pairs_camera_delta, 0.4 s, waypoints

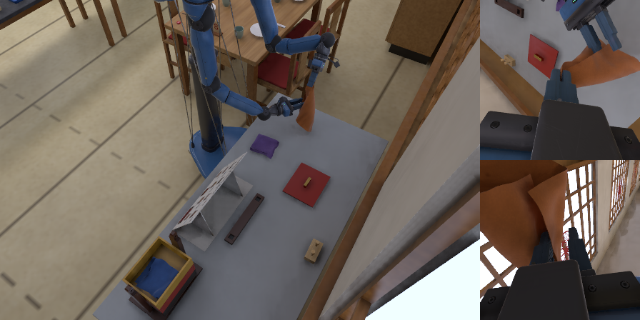R 335 -313 1876, 93 -30 21, -36 -76 54, 24. L 359 -384 1754, -31 90 30, 36 -18 91, 2. Base. Camera 1531, 0 -58 -82

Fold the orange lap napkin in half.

R: position x=-3 y=+13 z=+16 rotation rx=+0.0 ry=-0.1 rz=+0.1 | L: grip=+1 | base forward=+0 left=+0 turn_left=+0.0
